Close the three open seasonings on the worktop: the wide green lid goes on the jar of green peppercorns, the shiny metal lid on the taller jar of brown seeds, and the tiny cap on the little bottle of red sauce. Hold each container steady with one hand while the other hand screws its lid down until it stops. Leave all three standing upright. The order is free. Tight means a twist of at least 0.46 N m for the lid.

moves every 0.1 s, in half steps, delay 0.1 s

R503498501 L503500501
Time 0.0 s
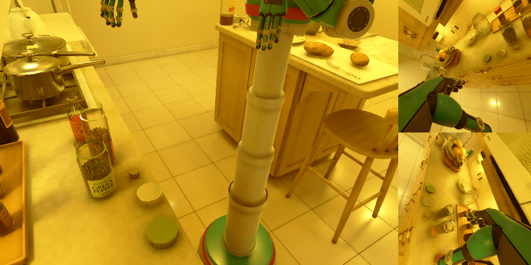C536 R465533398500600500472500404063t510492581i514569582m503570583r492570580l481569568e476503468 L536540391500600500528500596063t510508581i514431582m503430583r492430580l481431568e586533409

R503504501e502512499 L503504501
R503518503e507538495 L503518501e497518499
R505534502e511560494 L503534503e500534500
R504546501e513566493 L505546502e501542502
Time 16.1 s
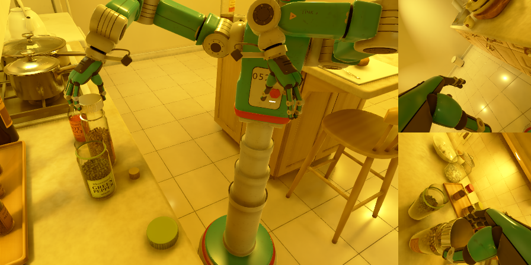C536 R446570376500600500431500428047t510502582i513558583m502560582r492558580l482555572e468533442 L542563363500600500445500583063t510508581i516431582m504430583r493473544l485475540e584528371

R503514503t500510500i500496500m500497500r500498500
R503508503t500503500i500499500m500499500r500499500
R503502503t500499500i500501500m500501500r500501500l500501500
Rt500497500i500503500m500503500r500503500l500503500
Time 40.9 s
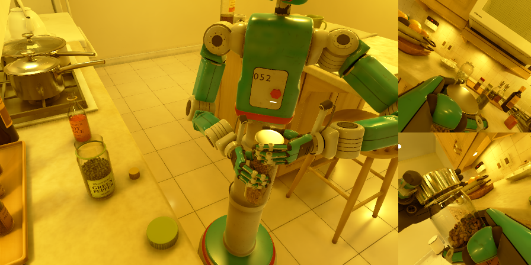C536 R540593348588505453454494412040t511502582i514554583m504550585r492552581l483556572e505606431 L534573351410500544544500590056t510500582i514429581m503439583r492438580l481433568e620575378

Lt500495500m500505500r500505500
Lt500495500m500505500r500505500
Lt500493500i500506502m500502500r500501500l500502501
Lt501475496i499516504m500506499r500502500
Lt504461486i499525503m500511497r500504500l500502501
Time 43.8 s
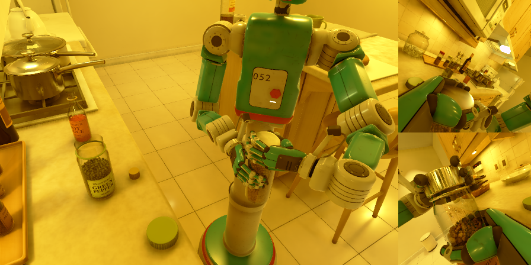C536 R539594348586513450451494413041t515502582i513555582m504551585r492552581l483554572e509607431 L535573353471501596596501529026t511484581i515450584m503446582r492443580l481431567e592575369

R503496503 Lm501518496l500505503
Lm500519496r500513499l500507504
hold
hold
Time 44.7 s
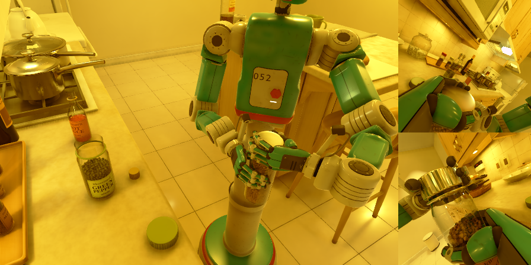C536 R539594348587512452453495412040t512502582i514554582m505550585r492552581l484555572e507607431 L536574353468500595595501532033t511489581i515448584m503444582r493441580l482429566e594576369

L502498506501502497500t499522499i499475495m500479496r499478494l497488486
Lt500526495i499469488m499475492r499479492l498491489
Lt499519495i497476487m499486495r499489495l499495494
L499498504t499508496i497487489m500497499r499500500
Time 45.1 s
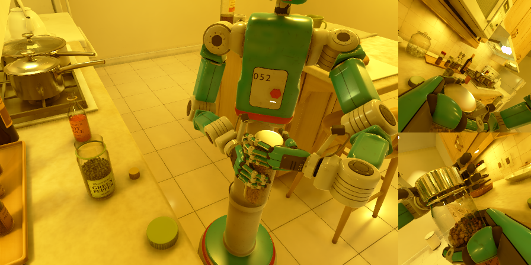C536 R539594348588512454454494411040t511503582i514554582m506550585r493552581l484556572e506606431 L536573353470500595595500530063t510509581i515423579m503424579r492422575l480418556e594576369

Ri500483498m498475489l500495501 Lt500502498i499498498r500503502
Lt500500499i501505503m500502501l500501501
Li501506503l501503504
Rm502477490 Li501503501l501505505
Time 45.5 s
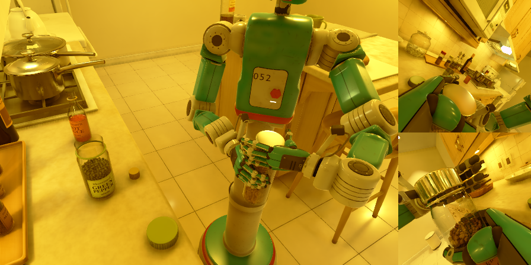C536 R539594348588512454454494411040t510503581i514555582m501550585r492552581l483556572e506606431 L536573353470500595595500530063t510516577i513417575m503421578r492421575l480417554e594576369

Li501500499l501505506
Li501499499l501504504
Rt500536492m497475489l499494501
hold
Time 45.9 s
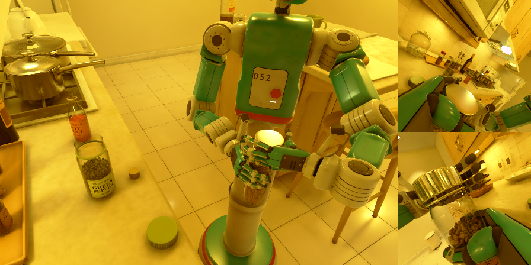C536 R539594348588512454454494411040t510503581i516554582m507550585r493553581l485557571e506606431 L536573353470500595595500530063t510516577i514422578m503422578r492422575l481422561e594576369

Li500498498
Rt501536492i499483498m501476489 L501498502i500498498
L501496497i500498498
L500482494i500498498
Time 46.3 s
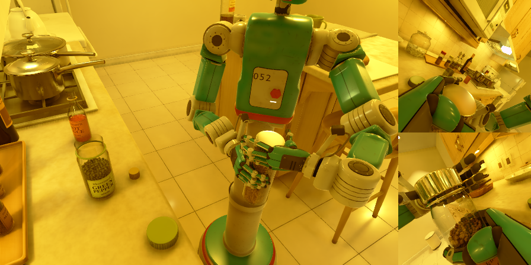C536 R539594348588512454454494411040t510503581i514555582m501550585r492552581l483556572e506606431 L536573353470500595595500530063t510516577i514423579m503422578r492422575l481424562e593575369

L499460490i500498498
L499436492i500498498
L501414496i500498498
R489498510500504500500 L502418499i500498498
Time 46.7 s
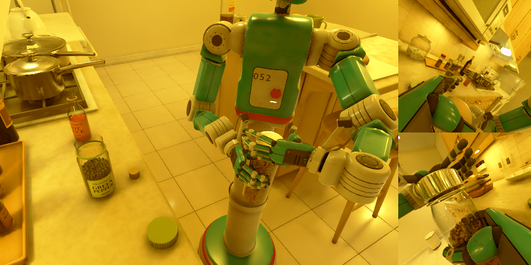C536 R539594348588512454454494411040t511503581i513555582m500550585r492552581l482556572e506606431 L535566350470500595595500530063t510516577i514423579m503422578r492422575l481424562e591571367

R468496522500512500500 L501448502i500498498
R440494534500522500500 L500478506i500497498
R413490543498530501500
R396484547498534501500
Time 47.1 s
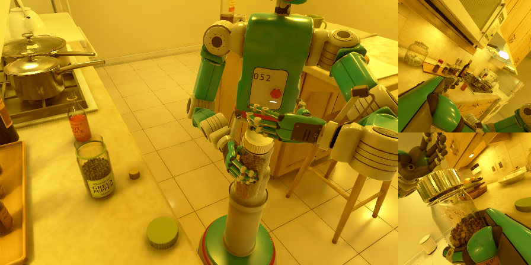C536 R533593352584512447447494415040t511503582i513555582m500550585r492552581l482556572e506607436 L536554349470500595595500530063t510516577i514423579m503422578r492422575l481424562e591566366

R387480546501536502500 Li500498498
R383478541501538502500 Li500498498
R382478538498538501500 Li500498498
R383478535498538501500
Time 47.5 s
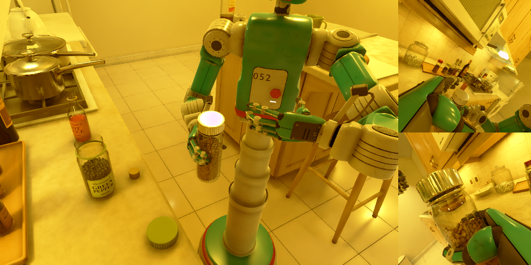C536 R509590360567512427427493432040t511503582i513555582m500550585r492552581l482556572e503606449 L535554350470500595595500530063t510516577i514423579m503422578r492422575l481424562e591566366

R382480531500540500500t499536492i501481497l500495501
R379484530500540500500
R378488528498540501500 Li500498498
R380494527498540501500 Li500498498
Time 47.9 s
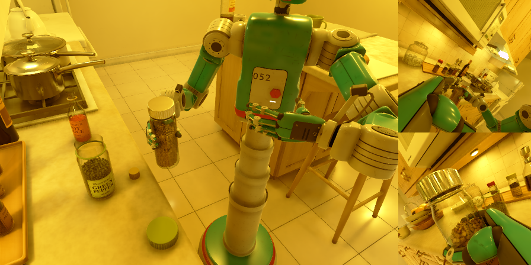C536 R483586367545512411411492454039t511503582i513554582m500550585r492552581l482556572e500604453 L535554350470500595595500530063t510516577i514423579m503422578r492422575l481424562e591566366

R380498526500542500500 Li500498498
R385506524500540500500
R397514521498536501500 L503498503
R419522518499530503500
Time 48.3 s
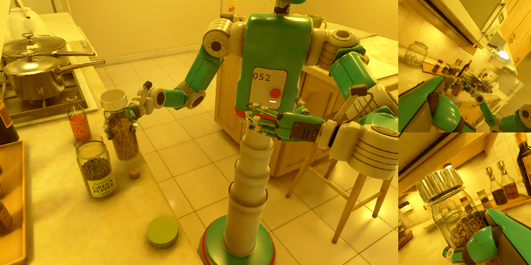C536 R457586372518512402402492481039t511503582i513554582m500550585r492552581l482556572e497603451 L535554350470500595595500530063t510516577i513423579m503422578r492422575l481424562e591566366

R446530510501522502500
R472530506500514500500t499519499i500491500m502487496r500496499l500498500
R491520503t500501500i500499500m500499500r500499500l500500501
R501510502t500498500i500502500m500502500r500502500l500502500 Li500498498
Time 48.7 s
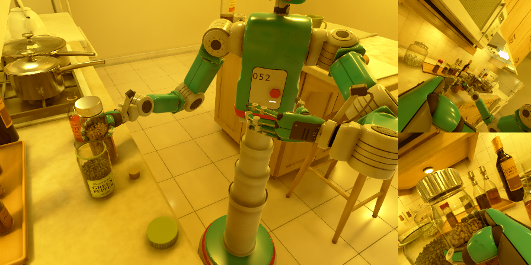C536 R444592374502511401400491497040t511503582i513555582m500550585r491552581l482556572e497604448 L535554349470500595595500530063t510516577i513423579m503422578r492422575l481424562e591566366

Rt500496500i501503500m499503499r501504500l500502500
Rt499492500i501508501m500514498r501511499l500506497
Rt498483495i501519496m500529492r500522495l499514492
R501500508t500477486i501526489m500525492r500520495l498521485
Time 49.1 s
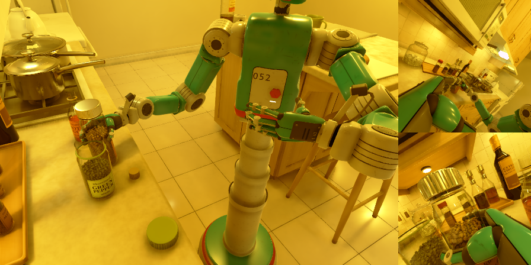C536 R444593374501511401400491498053t512496582i513561582m500556584r491558581l481561571e497604448 L535554350470500595595500530063t510516577i513423579m503422578r492422575l481424562e591566366

R501500521t499480483i501518490m502515493l500515489
R502498523t497487485i500505496m502504497r500507496l501506495 Li501498498
Rt497491492i500496502m502500500 Li501498498
Rt503499500
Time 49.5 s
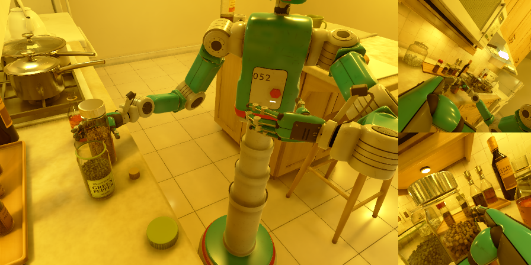C536 R444593377501511401400491498063t506481574i514584573m502581577r491578576l481579559e497603450 L535554350470500595595500530063t510516577i514423579m503422578r492422575l481424562e591566366

Rt503504505l500499501 Li500498498
Li500498498
Rt501503502 Li500498498
Rt501502501 Li500497498
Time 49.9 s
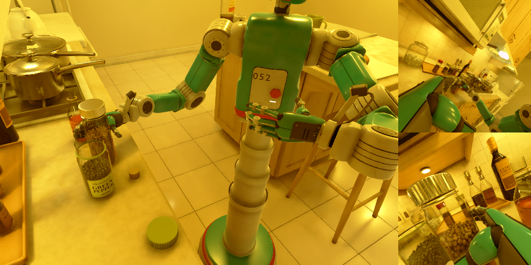C536 R444593377501511401400491498063t509480575i514579576m503580577r491580574l481578561e497603451 L535554349470500595595500530063t510516577i514423579m503422578r492422575l481424562e591566366

R505498502 L506500504
R507498502 L508500506
hold
Li500498498
Li500498498
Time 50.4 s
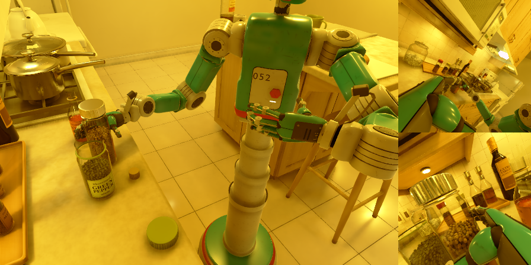C536 R444593377501511401400491498063t510482576i514579576m503580577r491580574l481577561e498603451 L536554350470500595595500530063t510516577i514423579m503422578r492422575l481424562e592566366

L501498504i500498498
Li500499499
Lt500498502i501502501m500502502r500509503l500503503
Lt502495503i502505502m501505503r500536498l501521509
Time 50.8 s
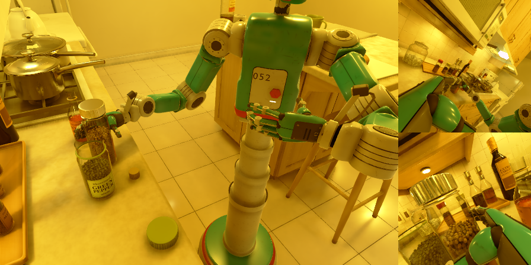C536 R444593377501511401400491498063t510482576i514579576m503580577r491580574l481577561e498603451 L536554350470500595595500530063t510516577i514424579m503422578r492422576l481424562e591566366

Lt502493504i502506503m501507504r501548482l504544500
Lt500494503m501507503r501538469l505546479
Lm501504502r501517471l503528471
hold
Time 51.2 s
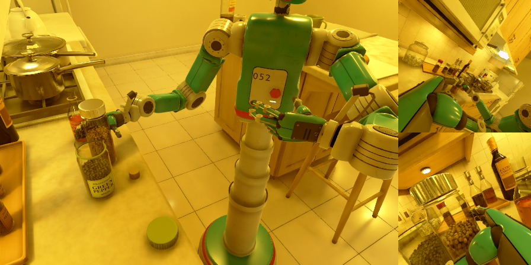C536 R444593377501511401400491498063t510482576i514579576m503580577r491580574l481577561e498603451 L536554350470500595595500530063t511509581i516431582m504429582r493472554l486473555e591566366

hold
R500480513503498503500 L513502512485480493500
R499462522508496506500e474484524 L523506524469460485500r500500499l501500499
R504444528512492509500e463472534 L531508534461448480500
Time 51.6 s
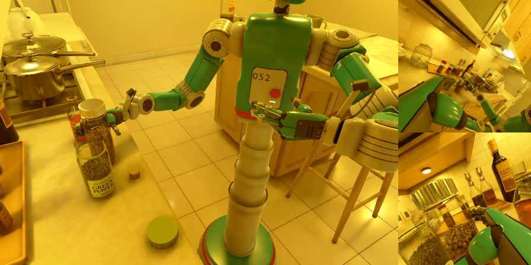C536 R444591378502513401401490497063t510482576i514579576m503580577r491580574l481577561e497603451 L537555351461508592592499539063t510508581i516431582m504430583r493474544l486475542e595567366

R503420533519486512500e443452543 L532510537458440472500l501500499
R509402525530478519500e424428544 L531512540457436462500l500500499
R523398494542468530500 L530512542459434457500e582448541
R538414459551460535500 L528512543464436453500
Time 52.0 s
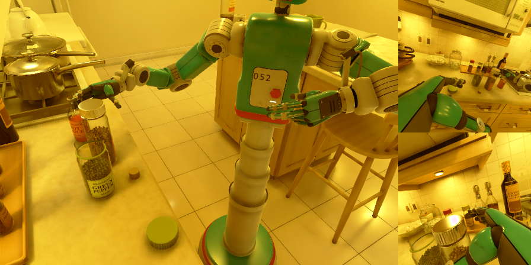C536 R446574383511531406404481482063t510482576i514579576m503580577r491580574l481577561e486593461 L543559357433545559566498575063t510508581i516431582m504430583r493474544l486475541e619564373

R552450424551460535500 L525512542471434449500
R553480416545466531500 L523510534478438455500
R531494449526482519500e465438461 L514504516487462475500
Re494502477
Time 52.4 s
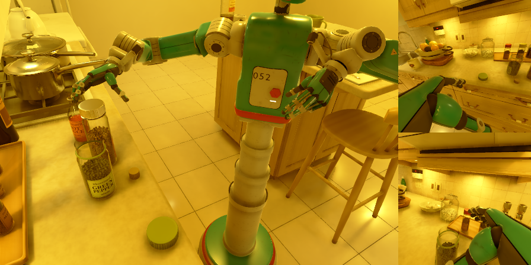C536 R455566369523564427418472450063t510482576i514579576m503580577r491580574l481577561e468569455 L547562363436575518527500596063t510508581i516431582m504430583r493474544l486475540e626554377

Re506536481 L504498505
Re509540478
Re512540473
Re515542469
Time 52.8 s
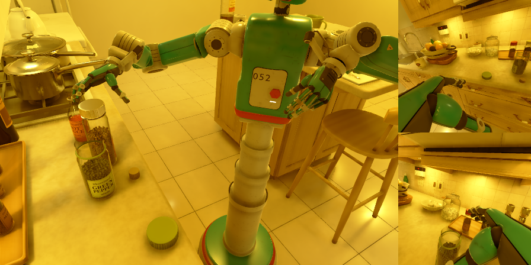C536 R455566369523565428419472449063t510482576i514579576m503580577r491580574l481577561e468573451 L548562364437576516525500597063t510508581i516431582m504430583r493474544l486475540e625553376

R512506485506496504500t500504502i500495503m500495503r500495503l500496504e508526461 L504502505499490492500
R537518449520484514500t500505502e492494441 L507504514498464469500
R556532419533476522500t500504502r500496503e491482414 L506504517497442450500
R562544410537474525500 L502500512501434442500e389412463
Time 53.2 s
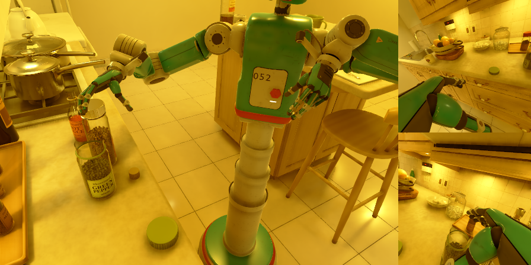C536 R460569361523573436425472441063t510486577i514575579m503576580r491576577l481574564e469578443 L549563365447585506508498600063t510508581i516431582m504430583r493474544l486475540e621551373

R567554413537474525500t500502501m500499500 L498498507507432440500e390394488
R572560422534472524500t500509503i500494502m500495501 L499496504514430442500e396398511
R575566429534472524500t500499500i500500501m500499500 L499496503516438450500e413420524
R572572434535474526500t500505502i500496502m500498501 L501496502513458466500e442450523
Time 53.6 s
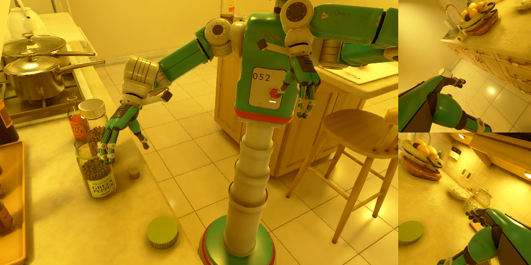C536 R473582344519591462443479421063t510491580i514572580m503573581r491576578l481573564e473578422 L549563366488599496459499591063t510508581i516431582m504430583r493474544l486475540e598531370

R567574436535474526500t500495499i500502499m500502500 L503498501509476482500
R558572441533474522500t500498499 L503498501504490494500e487490505
R546566450530478519500m500502499
R532552459523482517500t500499499
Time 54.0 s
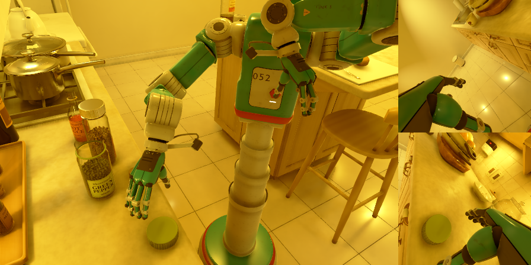C536 R486598331507599489462492408063t510488579i514573580m503574581r491575578l481573564e483577405 L549563365500600500445500583063t510508581i516431582m504430583r493474544l486475540e590524373

R519536470517488513500
R508516487508494506500
hold
R502498506 L501500504
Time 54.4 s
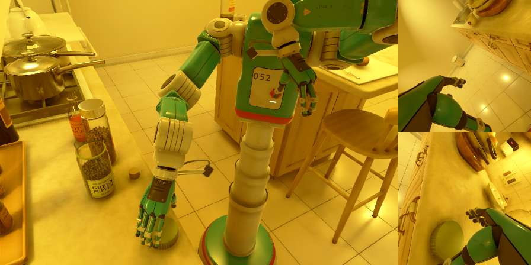C536 R489604325500600500469500405063t510488579i514574580m503575580r491575578l481573564e492573396 L549563365500600500445500583063t510508581i516431582m504430583r493474544l486475540e590523373

R502498506500500500500
hold
hold
L503500501
L502500499
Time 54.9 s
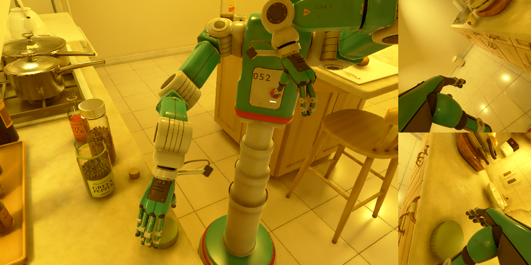C536 R489604325500600500469500405063t510488579i514574580m503575580r491575578l481573564e493573396 L549563365500600500445500583063t510508581i516431582m504430583r493474544l486475540e590523373

hold
hold
R503510508t500501501i500499501m500499501r500498501l500498501
R503520508t500505502i500498501
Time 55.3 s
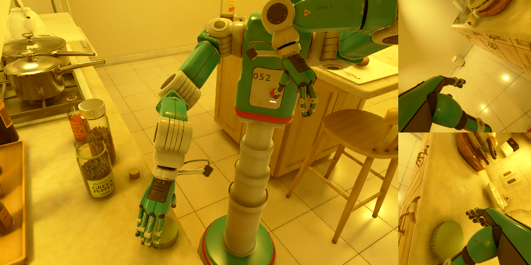C536 R489604325500600500469500405063t510488579i514574580m503575580r491575578l481573564e492573396 L549563365500600500445500583063t510508581i516431582m504430583r493474544l486475540e590523373

R503526508t500501500i500499500m500499500
R502524506t500503501i500494502m500494502r500494502l500496503
R502520506t500509502i500489502m500488502r500488502l500491505
R503512503i500491502
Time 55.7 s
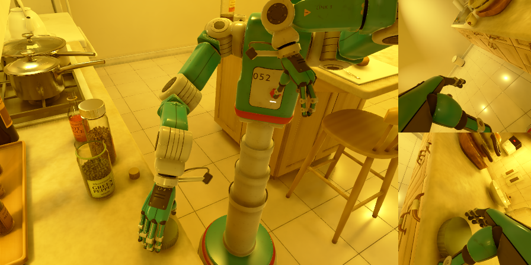C536 R489610326500600500469500405063t510491580i514570581m503571582r491571580l481570567e493576397 L549563365500600500445500583063t510508581i516431582m504430583r493474544l486475540e590523373

R503506503i500494501r500494500
Rt500499500i500497501m500499500r500494500l500496502
Rt500501500i500494500m500498500l500496502
Rt500510501i500491500m500496500
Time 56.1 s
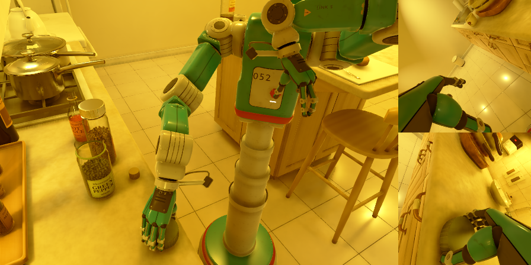C536 R489611325500600500469500405056t510496582i514561583m503563583r491560580l481562571e494576397 L549563365500600500445500583063t510508581i516431582m504430583r493474544l486475540e590523373

Rt500514501i500491500m500496500
Rt500513501i500493500r500498500
Rt500514502i499489500m500492500l500493500
Rt500510502i499490500m500493500r501499500
Rt500507502i499492500m500495500
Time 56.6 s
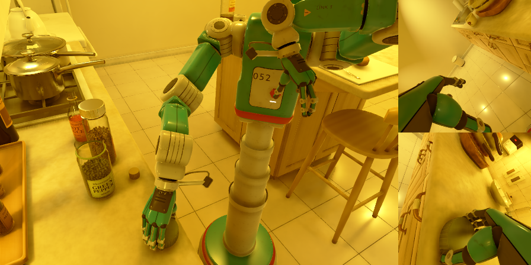C536 R489612325500600500469500405053t510497582i514558583m503560583r491559580l482554573e494576397 L549563365500600500445500583063t510508581i516431582m504430583r493474544l486475540e590523373

Rt500510502i500493500
R500498506t500518502i500491500m500495500r500498500
R501498508t500522501i500489499m500494499
Rt500522501
Ri499488499m500493499l501498500
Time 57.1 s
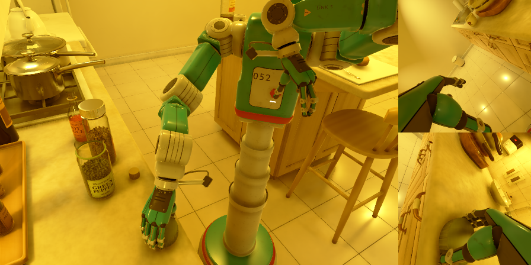C536 R489611326500600500469500405052t511497582i514558583m502560583r492559580l481553572e493576397 L549563365500600500445500583063t510508581i516431582m504430583r493474544l486475540e590523373

Rt499519501r500497500
hold
R496484508500504500500t499517501i499489499r501497500
R484460516500508500500t498516501
R469434526500512500500t498515501i500490499m501494499
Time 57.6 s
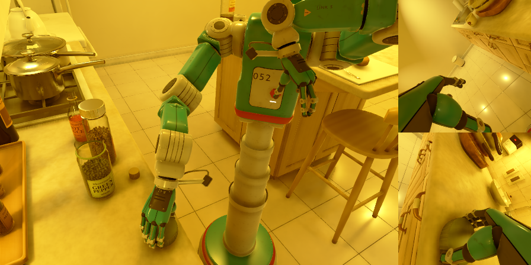C536 R488610326500600500468500405052t511497582i514558583m502560583r491559580l481552572e493576398 L549563365500600500445500583063t510508581i516431582m504430583r493474544l486475540e590523373

R453416536500512500500m501494500r501498500
R445404543500512500500t498515502i500491500m501495500
R440400547500510500500t498513502i499492500l500499500
R437400550500510500500t499513502i499493500m500496500r500499500
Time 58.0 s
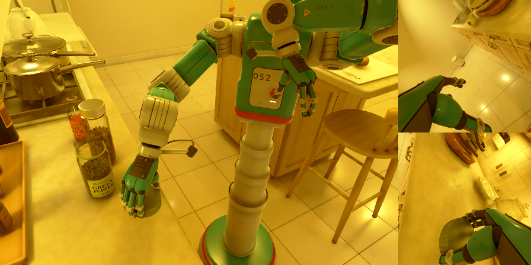C536 R479594332500600500460500408053t510496582i515557583m503560583r492558580l482552572e485572402 L549563365500600500445500583063t510508581i516431582m504430583r493474544l486475540e590523373

R435404555500512500500i499492500
R428420559500512500500l501500500
R415442566500514500500
R411468567500514500500
